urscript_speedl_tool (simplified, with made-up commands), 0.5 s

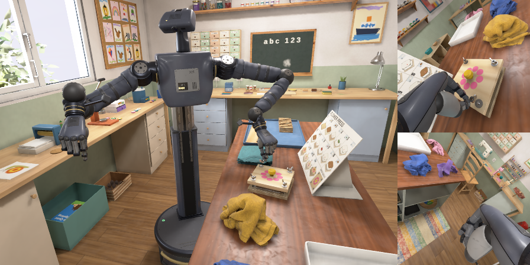R -392 335 743, -1 100 0, 23 0 -97, 0, tips 21 44 80, 17 48 125, 6 43 74, -10 40 66, -22 39 60. L 293 532 1081, 0 100 -9, -39 9 92, 0, tips 16 -41 124, 17 -53 125, 6 -45 63, -10 -43 56, -22 -41 51. Base. Camera 629, -2 34 94, 100 5 0

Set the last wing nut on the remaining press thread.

right: speedl(in_tool([0.000, 0.000, 0.000, 0.00, 0.00, 0.00]), a=5)
right: rq_move(255)
right: set_thumb([0.000, 0.000, 0.000])
right: set_index([0.000, 0.000, 0.000])
right: set_middle([0.000, 0.000, 0.000])
right: set_ring([0.000, 0.000, 0.000])
right: set_little([0.000, 0.000, 0.000])
left: speedl(in_tool([0.006, 0.013, 0.026, 0.12, 0.02, -0.01]), a=5)
left: rq_move(254)
left: set_thumb([0.000, 0.000, 0.000])
left: set_index([0.000, 0.000, 0.000])
left: set_middle([0.000, 0.000, 0.000])
left: set_ring([0.000, 0.000, 0.000])
left: set_little([0.000, 0.000, 0.000])
set_base([0.000, 0.000, 0.000])
